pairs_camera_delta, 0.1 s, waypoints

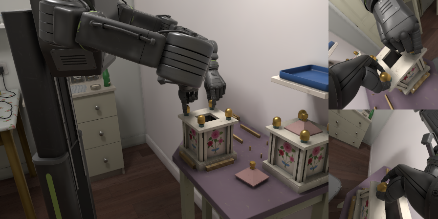R 72 -1 1001, 5 94 35, 12 -35 93, 12, tips 12 23 104, 13 58 105, 6 36 60, -8 33 53, -18 33 48. L 172 -24 1040, 5 91 40, -23 -38 90, 12, tips 13 -23 104, 13 -60 105, 5 -36 60, -8 -34 53, -18 -32 48. Base. Camera 555, -6 -93 -37

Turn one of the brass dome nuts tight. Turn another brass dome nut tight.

R: position x=+4 y=-4 z=+1 rotation rx=-0.1 ry=-19.3 rz=-7.8 grip=+2 thumb thumb_x=+0 thumb_y=-2 thumb_z=+0 index index_x=+0 index_y=-1 index_z=+0 middle middle_x=+0 middle_y=+0 middle_z=+1 ring ring_x=+0 ring_y=+0 ring_z=+0 little little_x=+0 little_y=+0 little_z=-2 | L: position x=+0 y=-1 z=-3 rotation rx=-2.2 ry=-19.8 rz=-8.6 grip=-1 thumb thumb_x=+0 thumb_y=-1 thumb_z=+0 index index_x=+0 index_y=+1 index_z=+0 middle middle_x=+0 middle_y=+0 middle_z=-1 ring ring_x=+0 ring_y=+0 ring_z=-1 little little_x=+0 little_y=+0 little_z=+0 | base forward=+0 left=+1 turn_left=+0.0
